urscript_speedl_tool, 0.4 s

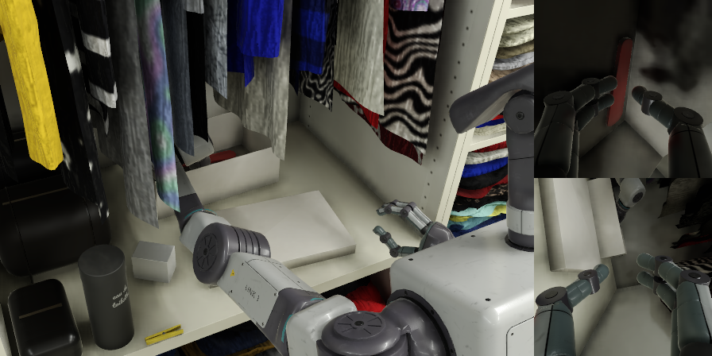R 267 791 929, -79 -1 61, 11 -99 12, 32, tips 0 -25 145, 12 24 146, -12 24 146. L -141 878 1256, -5 68 74, -36 -70 62, 18, tips 0 19 146, 12 -14 145, -12 -18 147. Camera 910, 2 60 80, 100 -4 0

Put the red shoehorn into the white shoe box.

speedl(in_tool([0.000, 0.000, 0.000, 0.00, 0.00, 0.00]), a=5) # right
rq_move(191) # right
set_thumb([0.000, 0.000, 0.000]) # right
set_index([0.000, 0.000, 0.000]) # right
set_middle([0.000, 0.000, 0.000]) # right
speedl(in_tool([-0.003, 0.012, -0.032, -0.02, -0.01, 0.00]), a=5) # left
rq_move(206) # left
set_thumb([0.000, 0.000, 0.000]) # left
set_index([0.000, -0.009, 0.004]) # left
set_middle([0.000, 0.000, 0.000]) # left
